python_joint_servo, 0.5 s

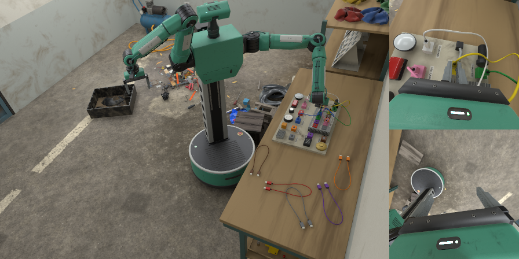R joints 153 -10 102 123 32 64 89, 260 -537 420, 0 0 -100, 0 -100 0, 110. L joints 89 66 -120 94 76 -104 166, 437 576 77, -51 50 -70, 70 71 0, 11. Torso joints 682. Base. Camera 1831 -517 1471, -72 12 -68, 27 95 -12
right.servo_j([2.670, -0.180, 1.789, 2.154, 0.560, 1.121, 1.550])
right.gripper.move(0.110)
left.servo_j([1.560, 1.146, -2.087, 1.639, 1.322, -1.817, 2.900])
left.gripper.move(0.011)
torso.move(0.682)
base.move(0.000, 0.000, 0.000)

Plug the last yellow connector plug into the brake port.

left.servo_j([1.544, 1.112, -2.076, 1.548, 1.319, -1.798, 2.842])
left.gripper.move(0.000)
